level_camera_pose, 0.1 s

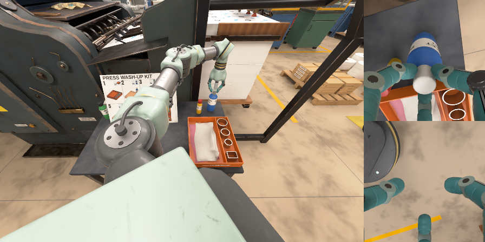R 417 399 -244, 1 100 -1, 58 -1 -82, 55, tips 0 -35 146, 31 18 146, -31 18 146. L 203 449 650, 0 100 0, 96 0 26, 19, tips 0 18 146, 15 -9 147, -15 -8 146. Base. Head 60 48. Camera 601, 0 75 67, 100 0 0
R604600189501600499558499418055t500500500i500500500m500500500 L551612413500600500596500526019t500500500i500500500m500500500 B500500500 E500500

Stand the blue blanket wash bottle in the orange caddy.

Ri501501500 L552603408500600500597500526004t500477488i472518480m526515481
